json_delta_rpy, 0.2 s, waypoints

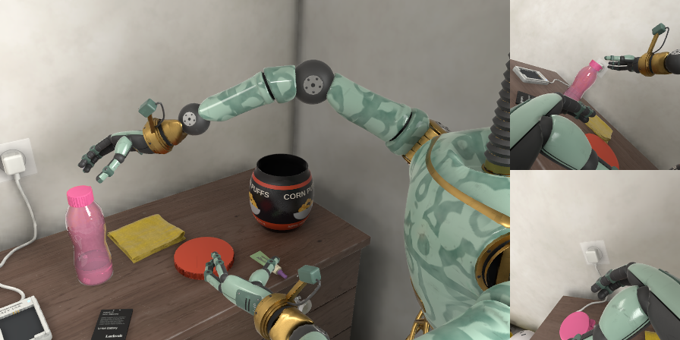R 658 -194 220, 64 58 -50, 64 -77 -7, 62, tips 12 2 105, 18 76 105, 3 77 106. L 389 -71 120, -4 -100 -9, -100 4 0, 81, tips 13 11 103, 17 -87 105, 3 -90 105. Camera 363 538 599, 1 -89 -46, -100 -1 0

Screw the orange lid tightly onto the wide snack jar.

{"right": {"position": {"x": 0.0, "y": 0.3, "z": 0.1}, "grip": 0.78, "thumb": {"thumb_x": 0.1, "thumb_y": 0.1, "thumb_z": 0.0}, "index": {"index_x": 0.0, "index_y": 0.2, "index_z": 0.0}, "middle": {"middle_x": 0.1, "middle_y": 0.2, "middle_z": 0.0}}, "left": {"position": {"x": -0.4, "y": 0.1, "z": 0.2}, "thumb": {"thumb_x": 0.1, "thumb_y": 0.1, "thumb_z": 0.3}, "index": {"index_x": 0.0, "index_y": -1.5, "index_z": -0.1}, "middle": {"middle_x": 0.1, "middle_y": -0.2, "middle_z": 0.0}}}
